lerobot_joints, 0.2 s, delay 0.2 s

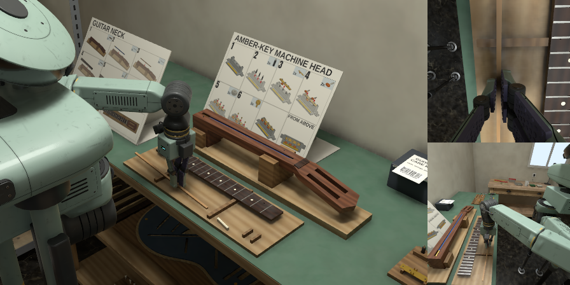R joints -85 105 79 131 73 91 -137, 560 111 893, 0 6 -100, 100 -2 0, 6. Torso joints 618. Base. Camera -161 -802 1718, 58 62 -52, 73 -68 0
{"j1.pos": -84.6, "j2.pos": 105.0, "j3.pos": 78.5, "j4.pos": 131.0, "j5.pos": 73.5, "j6.pos": 91.1, "j7.pos": -136.8, "grip.pos": 5, "t1.pos": 617.8, "forward.pos": 0.0, "left.pos": 0.0, "turn_left.pos": 0.0}

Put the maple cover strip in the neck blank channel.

{"j1.pos": -84.4, "j2.pos": 105.2, "j3.pos": 78.2, "j4.pos": 130.8, "j5.pos": 73.2, "j6.pos": 91.2, "j7.pos": -136.8, "grip.pos": 0, "t1.pos": 617.8, "forward.pos": 0.0, "left.pos": 0.1, "turn_left.pos": 0.0}
